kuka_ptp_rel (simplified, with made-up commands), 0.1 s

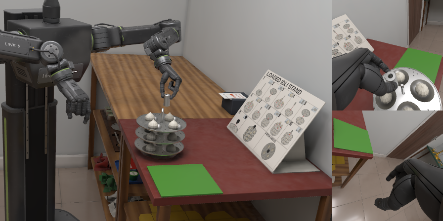R joints 123 57 -118 119 76 -56 52, 513 -191 205, 0 -1 -100, 96 27 0, 28, tips 13 11 104, 12 67 105, 5 37 62, -8 34 56, -18 33 50. L joints 110 65 -105 128 58 -64 106, 511 191 212, 20 -42 -88, -91 -42 0, 10, tips 13 -23 104, 13 -54 105, 5 -37 53, -9 -35 47, -18 -35 43. Torso joints 716. Base. Camera 1566 -931 703, -65 69 -33, 70 71 9

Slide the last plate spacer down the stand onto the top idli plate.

R: PTP_REL {A1 0.02, A2 0.02, A3 0.01, A4 0.05, A5 -0.02, A6 -0.02, A7 0.03}
R: GRIP(28.6)
L: PTP_REL {A1 -0.05, A2 0.02, A3 0.14, A4 0.19, A5 -0.03, A6 -0.17, A7 0.13}
L: GRIP(0.0)
